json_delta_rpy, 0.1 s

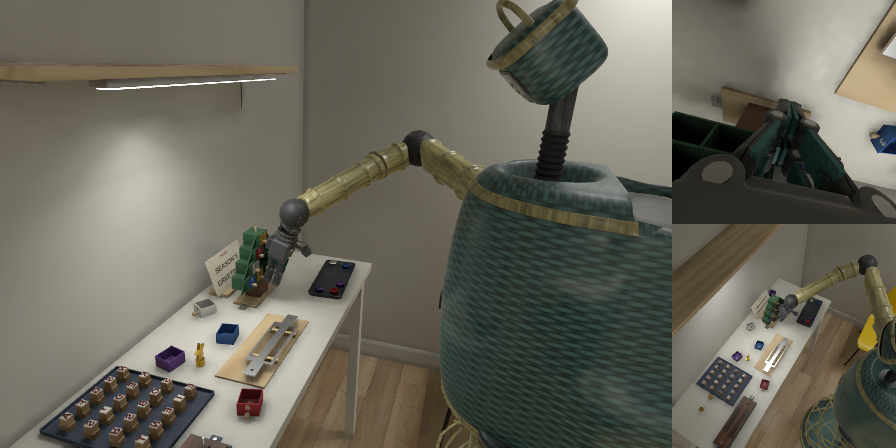R 741 -238 86, 31 3 -95, -10 100 0, 0. Base. Camera 106 846 722, 35 -87 -34, -92 -38 3

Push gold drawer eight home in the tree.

{"arm": {"position": {"x": -9.6, "y": 1.2, "z": 5.5}, "rotation": {"roll": 0.0, "pitch": 0.1, "yaw": -0.2}, "grip": 0.01}}
